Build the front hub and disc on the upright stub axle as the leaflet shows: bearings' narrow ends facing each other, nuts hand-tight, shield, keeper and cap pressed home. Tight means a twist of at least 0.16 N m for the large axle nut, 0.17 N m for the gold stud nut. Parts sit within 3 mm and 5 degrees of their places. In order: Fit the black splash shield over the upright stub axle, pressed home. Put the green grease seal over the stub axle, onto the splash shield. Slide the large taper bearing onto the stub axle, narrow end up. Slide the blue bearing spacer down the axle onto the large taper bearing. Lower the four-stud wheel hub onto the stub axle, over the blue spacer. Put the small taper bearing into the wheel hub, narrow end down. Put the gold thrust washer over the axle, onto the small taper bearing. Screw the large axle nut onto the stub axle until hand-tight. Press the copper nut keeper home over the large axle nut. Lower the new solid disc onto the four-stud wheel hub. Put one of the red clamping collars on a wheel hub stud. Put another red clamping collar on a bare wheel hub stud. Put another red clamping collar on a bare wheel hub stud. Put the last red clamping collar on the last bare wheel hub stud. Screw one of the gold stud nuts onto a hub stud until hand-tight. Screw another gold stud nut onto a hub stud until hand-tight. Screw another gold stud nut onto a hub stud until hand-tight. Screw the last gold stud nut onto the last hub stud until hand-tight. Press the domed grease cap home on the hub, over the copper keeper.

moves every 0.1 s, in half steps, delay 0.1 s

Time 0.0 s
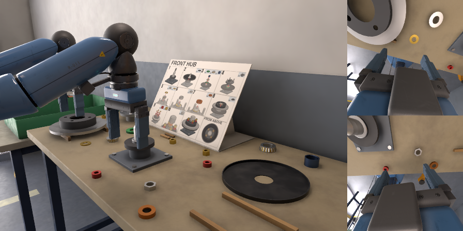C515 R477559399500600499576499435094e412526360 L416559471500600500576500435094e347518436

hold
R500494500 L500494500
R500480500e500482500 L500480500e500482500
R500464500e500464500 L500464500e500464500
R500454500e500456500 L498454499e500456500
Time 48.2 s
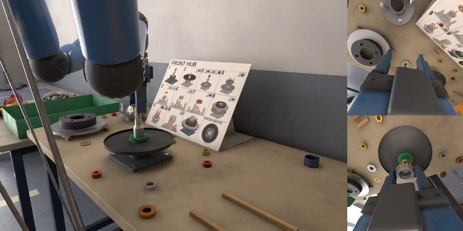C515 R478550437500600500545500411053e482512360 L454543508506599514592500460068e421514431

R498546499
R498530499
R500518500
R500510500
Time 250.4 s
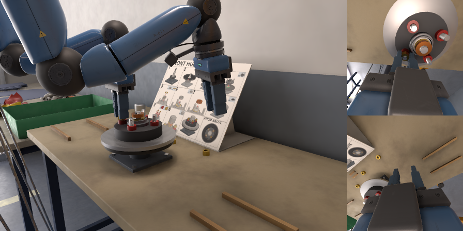C515 R531543405515599504528500404034e451514382 L466554439500600500542500409020e388512452

L501498498502604501500
L501498498500606500500
L501498498500606500500
L499498497500606500500
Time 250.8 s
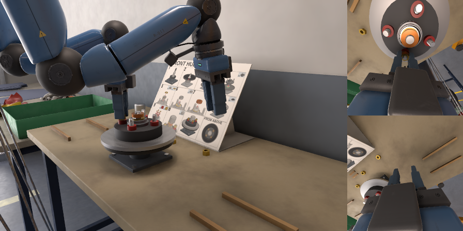C515 R531543406515599504528500404034e451514382 L466554439500600500464500407020e388512452

L499498497500606500500
L499498497500606500500
L499498497500606500500
L499498497500606500500
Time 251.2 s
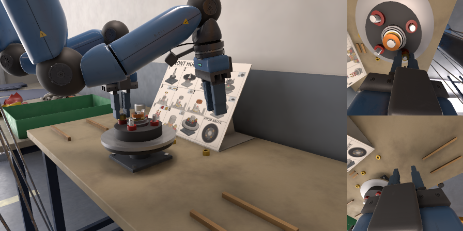C515 R531543406515599504528500404034e451514382 L466554439500600500412500453020e388512452

L499498497500604500500
L499498497500604500500
L499498497500606500500
L499498497500606500500
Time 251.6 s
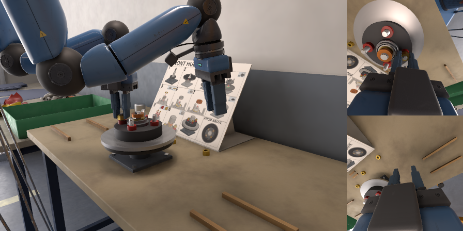C515 R531543406515599504528500404034e451514382 L466555439500600500408500540020e388512452

L499498497500606500500
L499498497500606500500
L497498497499608502500
L495498491499600502510
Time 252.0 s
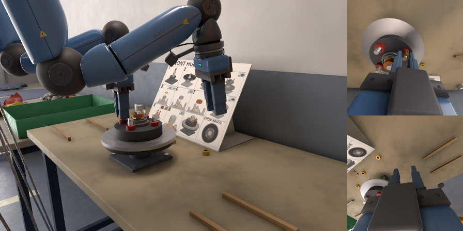C515 R531543406515599504528499404034e451514382 L466555440500600501465500594020e388512452

L494498493499562502500
hold
hold
L499498497
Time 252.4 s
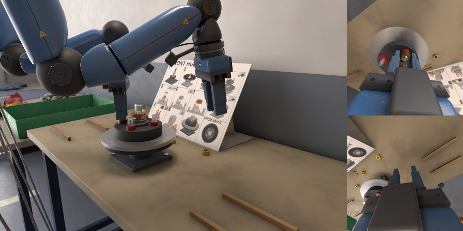C515 R531543405515599504528500404034e451514382 L466554439500600500492500600030e388512451

hold
hold
hold
hold
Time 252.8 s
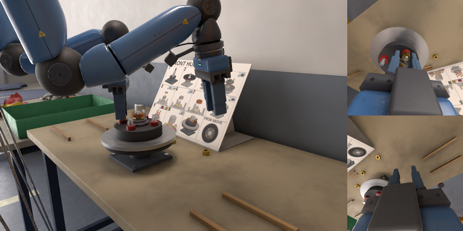C515 R531543405515599504528500404034e451514382 L466554439500600500492500600030e388512451

hold
hold
L499498502
L500500504500494500500
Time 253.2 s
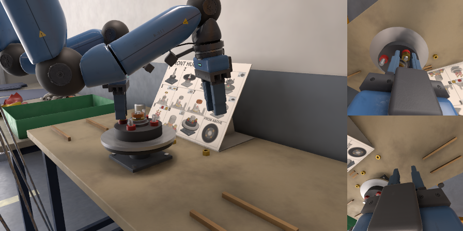C515 R531543405515599504528500404034e451514382 L466554439500600500492500600030e389512452

L500500504500456500500
L500500500500416500500
L500500500500398500500
L500500500500394500500
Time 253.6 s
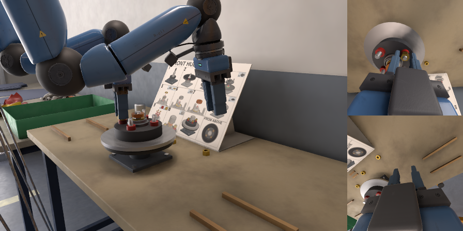C515 R531543405515599504528500404034e451514382 L466554440500600500442500582030e389512452

L500498500500394500500
L500498500500396500500
L500500500500396500500
L500500500500394500500
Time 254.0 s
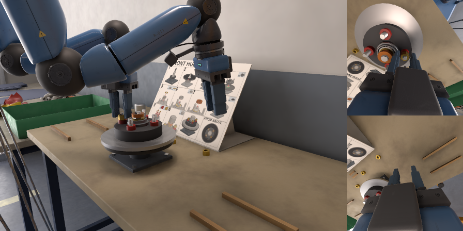C515 R531543405515599504528500404034e451514382 L466554440500600500401500515030e389512452

L498500499502394501500
L498500499502396501500
L501498498500396500500
L500498500500394500500
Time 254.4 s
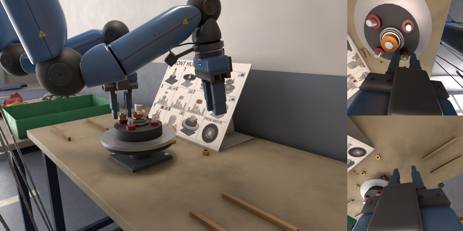C515 R531543405515599504528500404034e451514382 L466554439500600500421500439030e389512452

L500500500500394500500
L500500500500394500500
L500500500500396500500
L500500500501396498500
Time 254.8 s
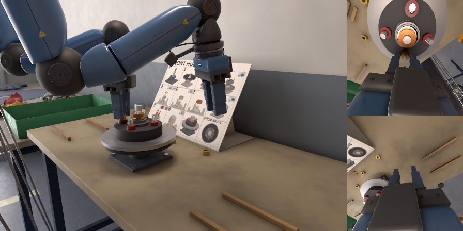C515 R531543405515599504528500404034e451514382 L466554440500600500489500401030e389512452

L500500500501394498500
L500498500500394500500
L500498500500396500500
L500500500500396500500
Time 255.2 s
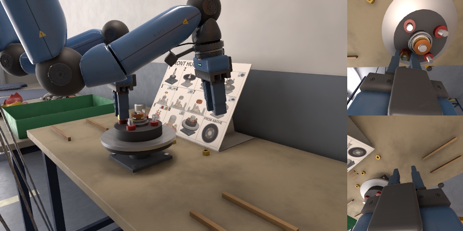C515 R531543405515599504528500404034e451514382 L466554440500600500556500417030e388512452

L498500499500394500500
L500500500500394500500
L500500500500396500500
L500498500500396500500
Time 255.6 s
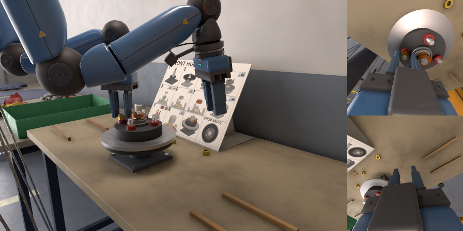C515 R531543405515599504528500404034e451514382 L466554440500600500600500493030e389512452

L500498500501394498500
L500500500501402498500
L497500501500440500500
hold
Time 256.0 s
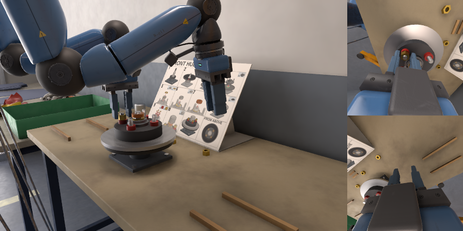C515 R531543405515599504528500404034e451514382 L466554440500600500584500554030e389512452

L500500500500496500500
L500500500500500500470
hold
hold
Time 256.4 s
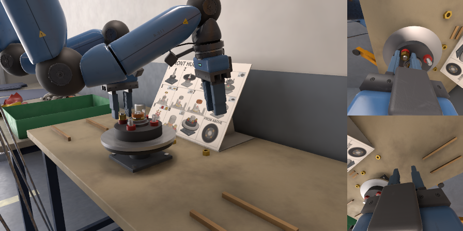C515 R531543405515599504528500404034e451514382 L466554440500600500582500557030e389512452

hold
hold
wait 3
L500500500500546500500
L500500500500590500500
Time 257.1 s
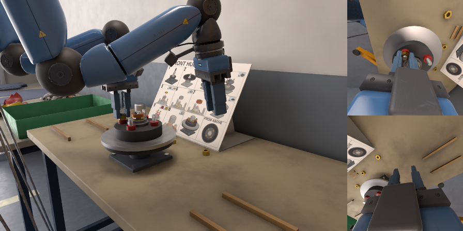C515 R531543405515599504528500404034e451514382 L466554440500600500585500553020e389512452

L500500500500604500500
L500500500500606500500
L500500500500608500500
L500498500500608500500
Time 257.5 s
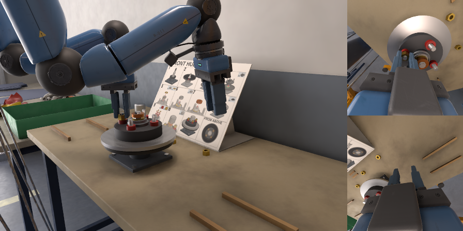C515 R531543405515599504528500404034e451514382 L466554440500600500599500486020e388512452

L500498500499606502500
L500498500499606502500
L498498499500608500500
L499498497500608500500
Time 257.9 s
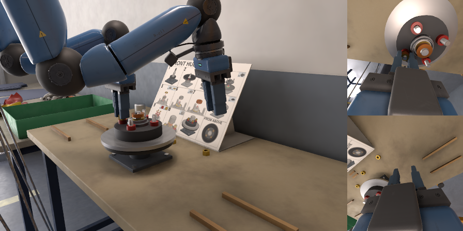C515 R531543405515599504528500404034e451514382 L466554440500600500549500413020e388512452

L501498498499608502500
L500498500500606500500
L498498499500606500500
L501498498500608500500
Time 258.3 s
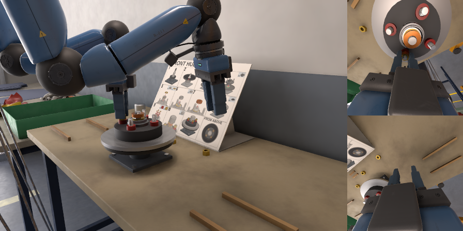C515 R531543406515599504528500404034e451514382 L466554440500600500469500405020e388512452

L501498498500608500500
L498498499500606500500
L498498499500606500500
L499498497500608500500
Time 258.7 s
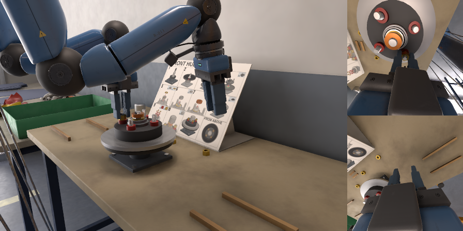C515 R531543406515599504528500404034e451514382 L466554440500600500410500457020e388512452

L499498497500608500500
L498498499500604500500
L498498499500584500500
L498498499500564500500
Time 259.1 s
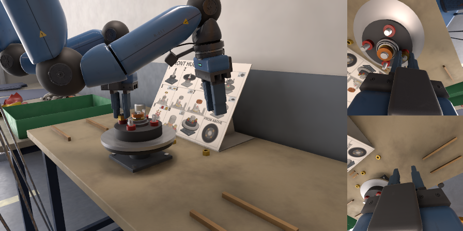C515 R531543406515599504528500404034e451514382 L466555440500600500404500526020e388512452

L498498499500558500500
L498498499500554500500
L499498497500534500500
L499498497
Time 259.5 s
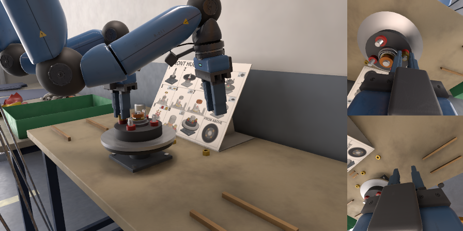C515 R531543406515599504528500404034e451514382 L466555440500600500426500567020e388512452

hold
hold
hold
hold
hold
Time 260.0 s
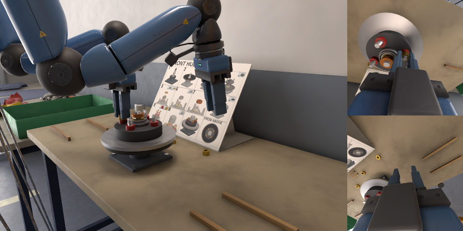C515 R531543406515599504528500404034e451514382 L466555440500600500427500569020e388512452

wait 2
L498498490499492502500
L497498486499482502500
L496498483500478500500
L497498481500476500500
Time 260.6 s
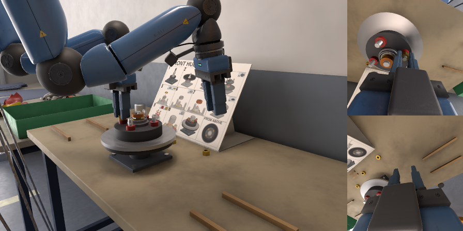C515 R531543406515599504528499404034e451514382 L466555440500600500423500564020e389512452

L497498481500476500500
L497498481498478499500
hold
hold
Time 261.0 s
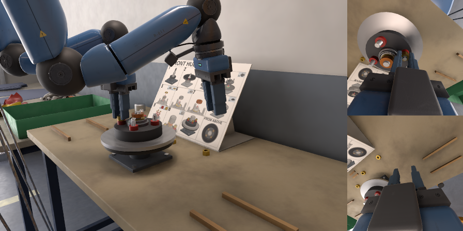C515 R531543406515599504528499404034e451514382 L465555437500600501412500548020e388512451

L498498490497500501500
hold
hold
L499498497500500500500
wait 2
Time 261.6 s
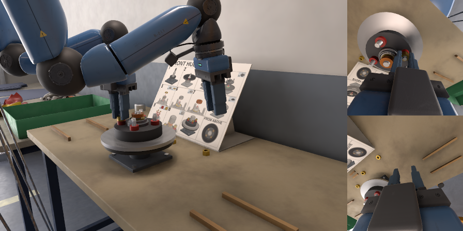C515 R531543406515599504528499404034e451514382 L465555437500600501412500548020e388512451

hold
L498500499
hold
hold
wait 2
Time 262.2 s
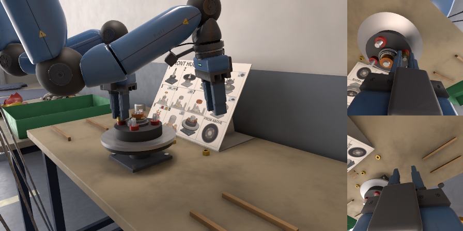C515 R531543405515599504528500404034e451514382 L465555437500600501412500548020e388512451

hold
hold
hold
L500500500500500500510
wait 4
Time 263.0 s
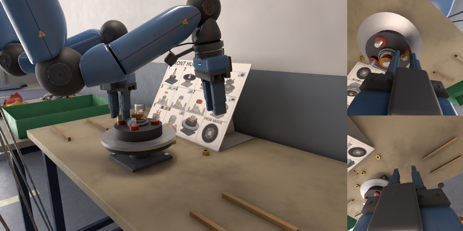C515 R530543405515599504528500404034e451514382 L465555437500600501412500548030e388512451

hold
L500482496
L500464491
L501462494499500502500
L498470499
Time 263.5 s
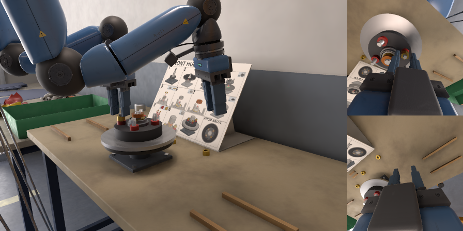C515 R531543405515599504528500404034e451514382 L465550436500600500412500548030e390511450

L497482501
hold
hold
hold
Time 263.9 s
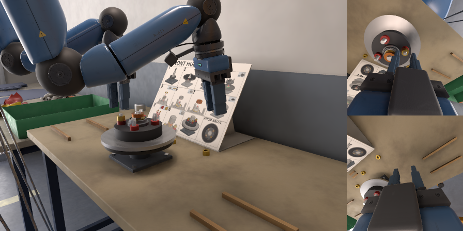C515 R531543405515599504528500404034e451514382 L465546436499600500412499548030e390511450

B498498500
B494492500
B488483500
B482476500
B478472500
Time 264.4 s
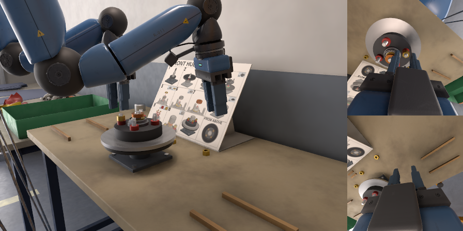C515 R531543401515599503528499404034e451514374 L466547431499600499412500548030e391511442

B478471499
L500498496 B480473499
B484479500
L500500509498500499500 B490487501
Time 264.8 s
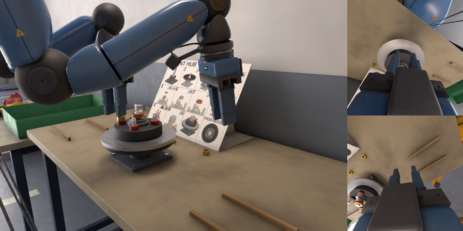C515 R532543382515599504528500404034e452514359 L467546413499600501412499548030e392511428

hold
hold
hold
hold
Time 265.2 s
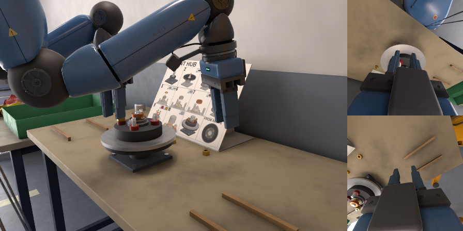C515 R532543382515599504528500404034e453514358 L467546412500600500412500548030e392511426

L500500496
hold
hold
hold
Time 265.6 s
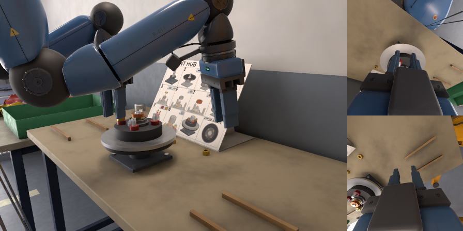C515 R532543381515599504528500404034e453514358 L467546412500600500412500548030e392511426

hold
L508498532500492500509
L517494560500484500500
L520492579500480500500
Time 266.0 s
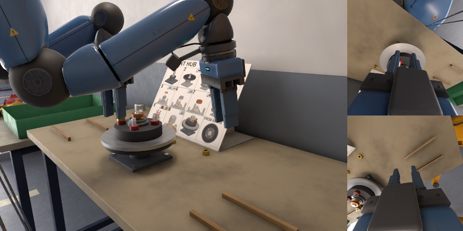C515 R532543381515599504528500404034e453514358 L468546417500600500410500544030e393511428

L517494590500478500500
L507496599500476500500
L500498600500474500500
L498500600501474498500
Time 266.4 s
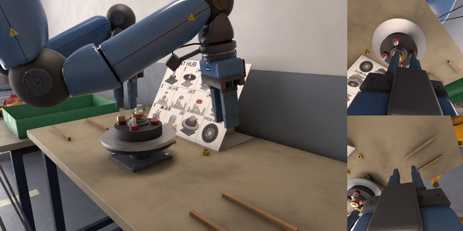C515 R533543381515599504528500404034e453514358 L471545437500600499404500528030e395510435

L501504598503474499500
L505518594502474501500
L508534586502474501500
L507556575500476500500
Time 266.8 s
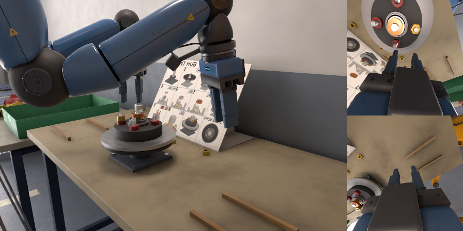C515 R532543381515599504528500404034e453514358 L472547456500600499401500510039e396509440

L507572564501476498500
L506580557503474499500
L505580554503474499500
L505574548501478498500
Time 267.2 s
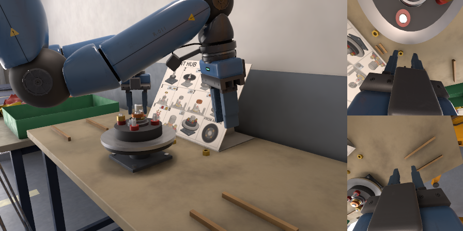C515 R532543381515599504528500404034e453514358 L473564473500600499401499489039e398507447

L506566542501482498500
L504550530500488500500
L503534519500494500500
L500518509
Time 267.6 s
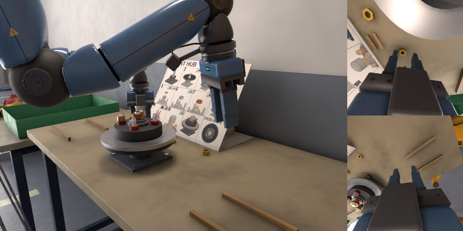C515 R532543381515599504528500404034e453514358 L474577481500600499403499477039e402505451

hold
L500498500
hold
hold
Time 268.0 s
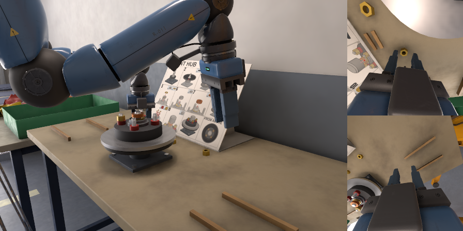C515 R532543381515599504528500404034e453514358 L474578482500600499403500476039e402505451

hold
L501500498
hold
hold
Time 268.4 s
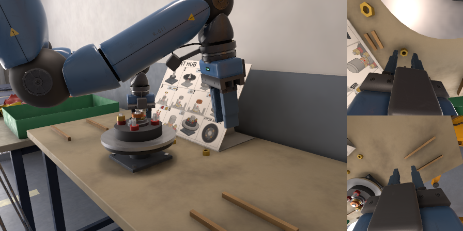C515 R532543381515599504528500404034e453514358 L474579482500600499403500476039e402505451

hold
L502516501
L504534502503502499500
L503534503
L501526503500502500500
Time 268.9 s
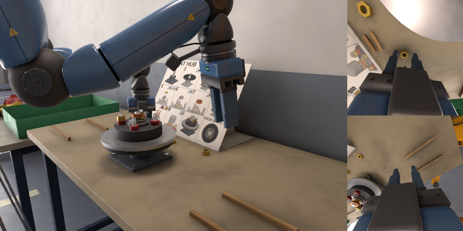C515 R532543381515599504528500404034e453514358 L475583482500600500403500477039e404504451

L502514501500502500500
hold
hold
L498498499500500500461
